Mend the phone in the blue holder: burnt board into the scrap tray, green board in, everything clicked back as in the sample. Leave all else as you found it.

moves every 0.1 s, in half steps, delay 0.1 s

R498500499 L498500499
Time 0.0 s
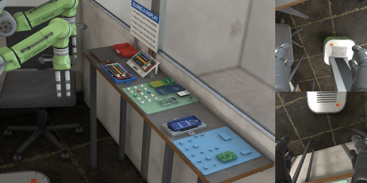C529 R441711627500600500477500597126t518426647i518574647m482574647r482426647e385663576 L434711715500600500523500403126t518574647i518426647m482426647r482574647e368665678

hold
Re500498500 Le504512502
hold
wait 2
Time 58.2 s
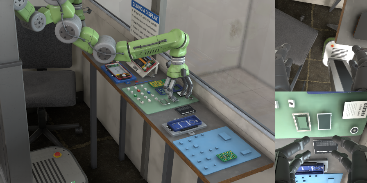C529 R562724645509598485587499549043t518471647i518530647m482530647r482470647e480676649 L432719790500600500559500419126t518574647i518426647m482426647r482574647e387680732

R422502577t500512500i500487500m500488500r500512500
R422500577t500505500i500494500m500494500r500506500
R424500578t500505499i500493498m500493498r500507498
R424502578t500502500i500497500m500498500r500502500
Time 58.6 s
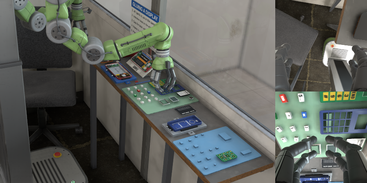C529 R544724664509598485587499549016t518485647i518516647m482516647r482483647e464682654 L432719790500600500559500419126t518574647i518426647m482426647r482574647e387680732

R425502576t500501500i500498500m500499500r500502500
R425500576t500505498i500491497m500492497r500508497
R425500576t500502500i500498500m500499500r500501500
R425500576t500502499i500497499m500498499r500502499
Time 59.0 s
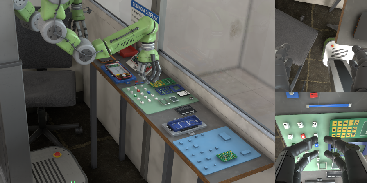C529 R528724680509598485587500549005t518489645i518510645m482511645r482489645e455683657 L432719790500600500559500419126t518574647i518426647m482426647r482574647e387680732

R425502576t500505498i500492497m500493497r500508497
R427500574503500503500t500499501i500501501m500502501r500499501
R434500566t500503499i500495498m500496499r500504499
R444500556t500497502i500505502m500504503r500496503
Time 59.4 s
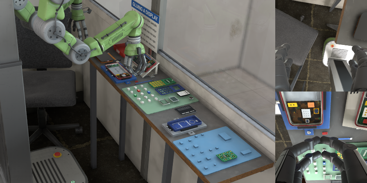C529 R512725697508599486587500549001t518490645i518507645m482509644r482491645e449684658 L432719791500600500559500419126t518574647i518426647m482426647r482574647e387680732

R456508542m500502502
R470514527i500505502
R486510513
R497502503
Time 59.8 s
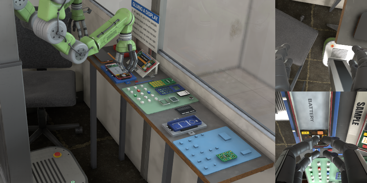C529 R504726705508599486587500549006t518489647i518510646m482511646r482489647e448685660 L432719791500600500559500419126t518574647i518426647m482426647r482574647e387680732

hold
hold
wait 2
R499500498
R499500496
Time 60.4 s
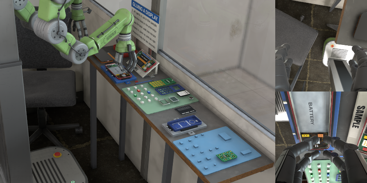C529 R504727705508599486587500549007t518488647i518511646m482511647r482489647e448685660 L432719791500600500559500419126t518574647i518426647m482426647r482574647e387680732

hold
hold
hold
R500508500
R498516500e500518500
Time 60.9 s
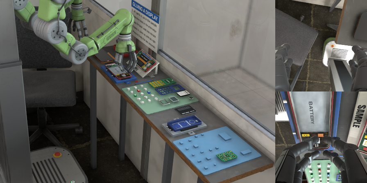C529 R504727705508599486587500549007t518488647i518511646m482511647r482489647e448685660 L432719791500600500559500419126t518574647i518426647m482426647r482574647e387680732

R499514498e500518500
R500510498e500510500
R499506498e498502500
R499506498e499500498
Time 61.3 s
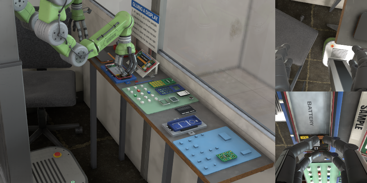C529 R504730705508599486587500549007t518488647i518511646m482511647r482489647e448688660 L432719791500600500559500419126t518574647i518426647m482426647r482574647e387681733

hold
hold
hold
Rt500503500i500498500m500497500r500503500
Rt500505500i500495500m500495500r500506500
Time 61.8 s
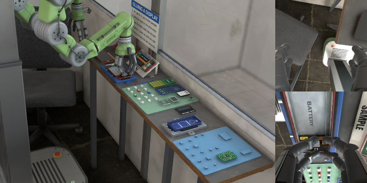C529 R504730705508599486587500549007t518488647i518511646m482511647r482489647e448688659 L432719791500600500559500419126t518574647i518426647m482426647r482574647e387681733

Rt500505500m500495500
Rt500505500i500495500m500495500r500505500
Rt500506497i500492496m500491496r500509496
Rt500518491i500475486m500475486r500526485
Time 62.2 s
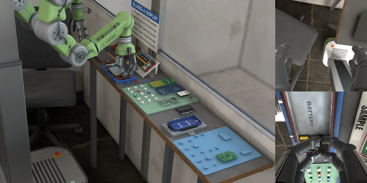C529 R504730705508599487587500549000t518493647i518508647m482507647r482493647e448688659 L432719791500600500559500419126t518574647i518426647m482426647r482574647e387681733

Rt500527483i500462473m500462473r500539472
Rt500530480i500459469m500460469r500541468
hold
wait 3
R499498498
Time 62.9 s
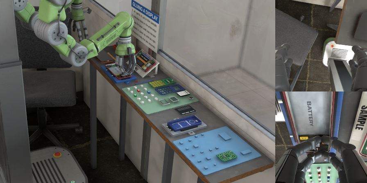C529 R504730705508599487587500549000t518494646i518507646m482505646r482496646e448688659 L432719791500600500559500419126t518574647i518426647m482426647r482574647e387681733

R498490500
R498482500t500527482i500461472m500463473r500537472
R499480498t500525485i500464476m500466477r500534476
R499488498t500522487i500468479m500469480r500531480
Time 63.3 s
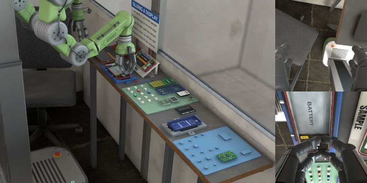C529 R504728705508599486587500549000t518494646i518507647m482505646r482496646e448687660 L432719791500600500559500419126t518574647i518426647m482426647r482574647e387681733

Rt500516492i500476487m500478488r500522487
Rt500514493i500478488m500480489r500520489
hold
R500498498t500513493i500479489m500481490r500519489
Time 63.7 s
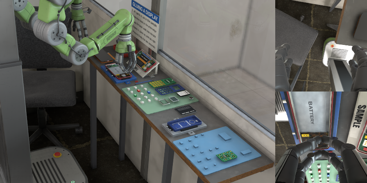C529 R504727705508599486587500549000t518494646i518507647m482505646r482495646e448686660 L432719791500600500559500419126t518574647i518426647m482426647r482574647e387681733

R515494491t500512495i500482491m500483492r500517491
R535490486t500510495i500483492m500485493r500516492
R557492479t500509496i500485493m500486493r500515493
R571498473m500487494r500514494
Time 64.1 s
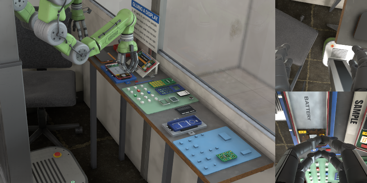C529 R508726704508599486587500549000t518494646i518507647m482506646r482495646e450686661 L431719791500600500559500419126t518574647i518426647m482426647r482574647e387681733

R573510471i500486494r500513494
R567520474t500510495i500484492m500485493r500515492
R546528483t500511494i500482491m500483491r500518491
R521532491t500513493i500480489m500481490r500519489
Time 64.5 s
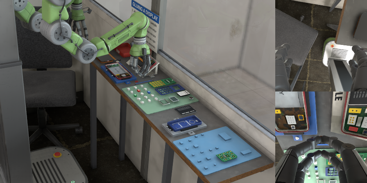C529 R523728698507599486587501549000t518494646i518507647m482506647r482495647e458685663 L432719791500600500559500419126t518574647i518426647m482426647r482574647e387681733

R505524495t500514493i500478488m500479489r500521488
R499512498r500522488
Rt500510495i500483491m500485492r500515492
R498498500t500501498i500495496m500496497r500503497
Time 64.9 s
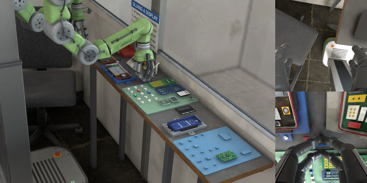C529 R526734697507599486587500549000t518494646i518507647m482506646r482495646e459687663 L432719791500600500559500419126t518574647i518426647m482426647r482574647e387681732

Rt500495500i500503499m500505500r500494500
Rt500495500i500505500m500506500r500494500
hold
hold
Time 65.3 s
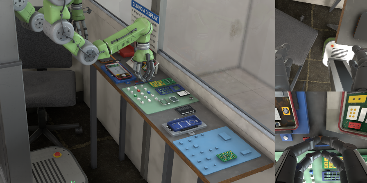C529 R526733697508599486587500549005t518489646i518510646m482510646r482490646e459687663 L432719791500600500559500419126t518574647i518426647m482426647r482574647e387681732

R498486500
R494474499
R468464496
R439460495
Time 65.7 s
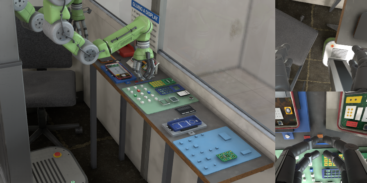C529 R525730697508599486587500549007t518488646i518511646m482512646r482489646e458686662 L432719791500600500559500419126t518574647i518426647m482426647r482574647e387681732

R421466494
R419478494500502500500
R447490497
R482498497
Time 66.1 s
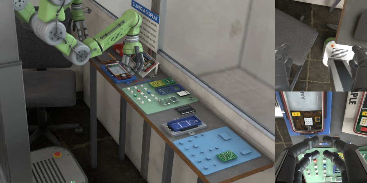C529 R511724696508599487587499549007t518488646i518511646m482512646r482489646e449686658 L431719790500600500559500419126t518574647i518426647m482426647r482574647e387681732

R498502500
hold
hold
hold
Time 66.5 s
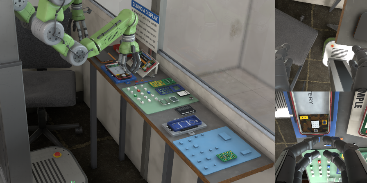C529 R509724696508599486588500548007t518488646i518511646m482512646r482489646e448686657 L432719791500600500559500419126t518574647i518426647m482426647r482574647e387681733

R497498497
R497498497
hold
hold
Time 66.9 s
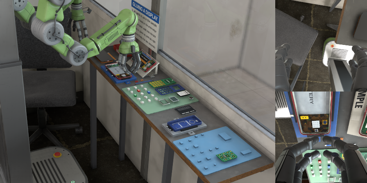C529 R508724696508599486588500548007t518488646i518511646m482512646r482489646e448686657 L431719790500600500559500419126t518574647i518426647m482426647r482574647e387681732

hold
Rt500491503i500509503m500509503r500491503
Rt500471506i500529506m500529506r500471506
Rt500455504i500549503m500549503r500451503
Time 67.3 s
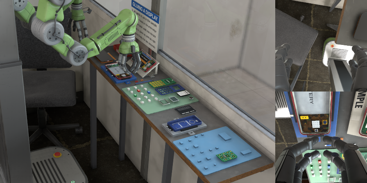C529 R508724696508599486588500548011t518486647i518513647m482513647r482487647e448686657 L432719791500600500559500419126t518574647i518426647m482426647r482574647e387681733

Rt500451497i500552497m500551497r500448497
Rt500466494i500536494m500536494r500464494
hold
Rt500494498
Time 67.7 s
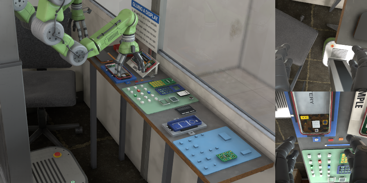C529 R508724696508599486588500548120t518432649i518568649m482567649r482432649e448686657 L432719791500600500559500419126t518574647i518426647m482426647r482574647e387681733

hold
hold
R490500498511500505500t500505500i500498500m500497500r500502500
R483502496520500511500t500513500i500492500m500492500r500508500
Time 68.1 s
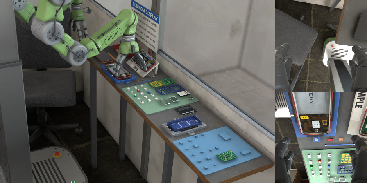C529 R508724696508599486588500548126t518426647i518573647m482574647r482427647e448686657 L432719791500600500559500419126t518574647i518426647m482426647r482574647e387681733

R483512494520500511500t500512500i500488500m500488500r500512500
R488522497515500508500t500509500i500489500m500489500r500511500
R494516499t500506500i500489500m500489500r500510500
Ri500489500m500489500r500511500
